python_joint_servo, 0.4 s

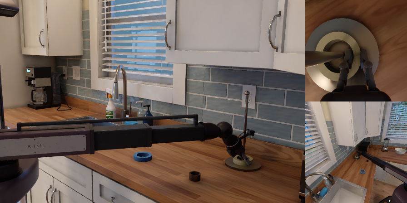R joints -15 200 206 2 -51 -3, 1023 264 30, 60 19 -78, 29 -96 0, 13. Torso joints 596. Camera 609 -1057 531, 0 98 -17, 100 1 1
arm.servo_j([-0.260, 0.200, 0.206, 0.034, -0.894, -0.049])
arm.gripper.move(0.013)
torso.move(0.596)

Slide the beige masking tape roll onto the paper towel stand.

arm.gripper.move(0.000)
torso.move(0.595)
